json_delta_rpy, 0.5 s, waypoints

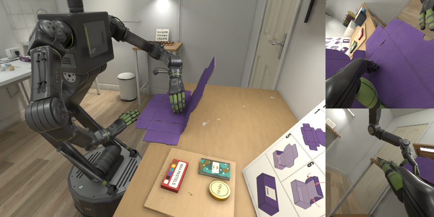R 244 -76 670, 36 65 -66, 31 59 75, 29, tips 55 104 74, 27 143 97, 4 154 102, -18 145 98, -39 122 86. L 479 14 794, 23 0 -97, -10 99 -2, 96, tips 14 14 122, 21 -106 124, 4 -106 125, -12 -107 121, -28 -104 102. Base. Camera 636 -812 1241, -24 84 -48, 97 26 -1

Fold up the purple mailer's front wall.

{"right": {"position": {"x": 1.2, "y": 0.0, "z": -1.0}, "rotation": {"roll": 0.0, "pitch": 0.2, "yaw": 0.0}, "thumb": {"thumb_x": 0.7, "thumb_y": -0.5, "thumb_z": 0.0}, "index": {"index_x": 0.0, "index_y": -0.2, "index_z": 0.3}, "middle": {"middle_x": 0.6, "middle_y": -0.9, "middle_z": 0.9}, "ring": {"ring_x": 0.2, "ring_y": -0.8, "ring_z": 0.7}}, "left": {"position": {"x": -1.1, "y": 2.5, "z": -13.1}, "rotation": {"roll": 0.2, "pitch": 0.6, "yaw": -0.2}, "grip": 0.94, "thumb": {"thumb_x": 3.4, "thumb_y": -5.3, "thumb_z": 1.0}, "index": {"index_x": 0.0, "index_y": 11.0, "index_z": 2.6}, "middle": {"middle_x": 0.7, "middle_y": -2.3, "middle_z": 0.1}, "ring": {"ring_x": 0.1, "ring_y": -0.2, "ring_z": 0.2}}, "base": {"forward": 0.1, "left": 0.0, "turn_left": 0.0}}
